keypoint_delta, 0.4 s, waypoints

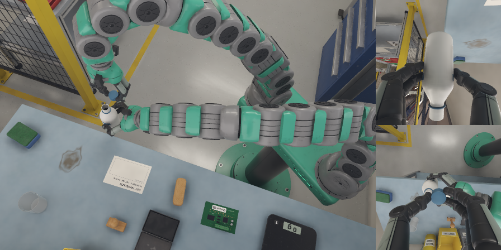R -188 680 429, 0 100 0, 98 0 -21, 21, tips 0 -21 146, 12 17 146, -12 18 146. L -218 808 413, -76 58 30, -37 0 -93, 51, tips 0 35 145, 12 -33 146, -12 -33 146. Camera 943, 5 90 44, 100 -6 0

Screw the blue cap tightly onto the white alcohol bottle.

R499524503514499496485499503t500510497i500493498m500492497 L535498514507501519499500491t500481496i500515497m500515497
